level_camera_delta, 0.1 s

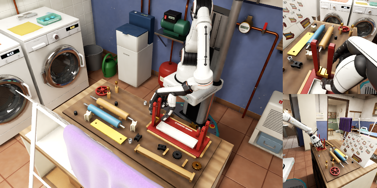R 104 831 840, -32 86 -39, -78 -1 62, 28, tips 21 32 176, 21 101 178, 9 62 105, -14 57 94, -31 55 85. Base. Camera 909, 2 64 77, 100 -2 0

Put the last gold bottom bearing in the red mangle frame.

R511470514500500500501t500501500i500499500m500500501l500500500 B500500500
